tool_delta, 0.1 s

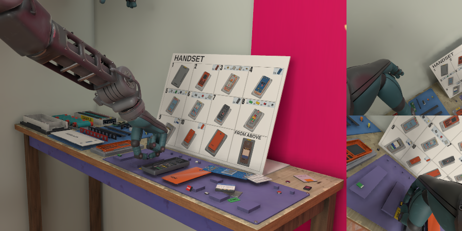R -57 280 878, 3 99 -10, 74 5 67, 0, tips 18 35 106, 19 57 108, 7 45 63, -10 42 56. L -177 -149 1178, 0 100 0, -73 0 -69, 96, tips 15 12 123, 21 -106 124, 4 -106 125, -13 -107 122. Base. Camera 296, 0 18 98, 100 -2 0

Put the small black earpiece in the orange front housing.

R540518488498508477499t501504498i501495497m500500500r500500501 L500500500 B500500500
